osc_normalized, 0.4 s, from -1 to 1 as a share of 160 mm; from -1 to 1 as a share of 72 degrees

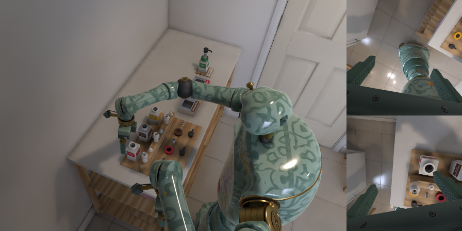R 588 -111 236, 8 15 -99, 10 -98 -14, 110. L 350 218 408, 0 0 -100, 0 -100 0, 110. Base. Camera 300 562 1292, 7 -63 -77, -99 -15 3

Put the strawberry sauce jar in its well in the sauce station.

[-0.004, -0.210, -0.059, -0.068, 0.054, -0.184, -1.00, 0.000, 0.000, 0.000, 0.000, 0.000, 0.000, -1.00, 0.000, 0.000, 0.000]
